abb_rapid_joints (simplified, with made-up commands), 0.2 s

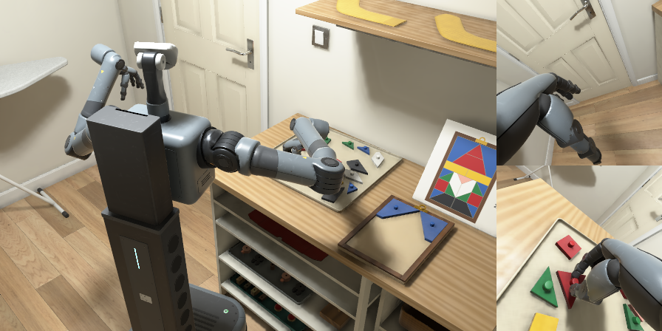R joints 7 83 -16 122 100 -55 -35, 469 -278 32, -1 -1 -100, 43 90 -1, 1, tips 17 33 124, 24 58 125, 6 44 73, -13 40 64. L joints 8 49 31 131 58 -108 16, 451 426 228, 0 0 -100, -100 0 0, 96, tips 17 13 122, 29 -106 123, 6 -107 125, -18 -107 121. Torso joints 575. Base. Camera -999 -796 1105, 74 36 -57, 42 -91 -3
T_ROB_R: MoveAbsJ [7.1,83.0,-16.2,122.4,99.5,-54.5,-35.4], v10, fine, tool0;
T_ROB_R: g_MoveTo 1.5;
T_ROB_R: Set_thumb [16.5,33.2,123.6];
T_ROB_R: Set_index [24.5,58.4,125.3];
T_ROB_R: Set_middle [5.6,44.1,73.0];
T_ROB_R: Set_ring [-13.1,40.2,64.5];
T_ROB_L: MoveAbsJ [7.6,48.9,31.0,130.9,57.8,-108.2,15.9], v10, fine, tool0;
T_ROB_L: g_MoveTo 96.0;
T_ROB_L: Set_thumb [16.9,12.6,122.0];
T_ROB_L: Set_index [29.1,-106.0,123.5];
T_ROB_L: Set_middle [5.6,-106.9,124.6];
T_ROB_L: Set_ring [-18.0,-107.0,121.0];
Set_torso [574.7];
Set_base [0.0,0.0,0.0];

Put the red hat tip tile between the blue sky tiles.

T_ROB_R: MoveAbsJ [7.1,84.6,-13.8,123.2,101.7,-55.6,-34.7], v100, fine, tool0;
T_ROB_R: g_MoveTo 0.0;
T_ROB_R: Set_thumb [17.0,37.8,122.8];
T_ROB_R: Set_index [24.4,54.0,124.3];
T_ROB_R: Set_middle [5.6,44.1,70.0];
T_ROB_R: Set_ring [-13.1,41.1,62.5];
T_ROB_L: MoveAbsJ [7.6,48.9,31.1,130.9,57.8,-108.2,15.9], v10, fine, tool0;
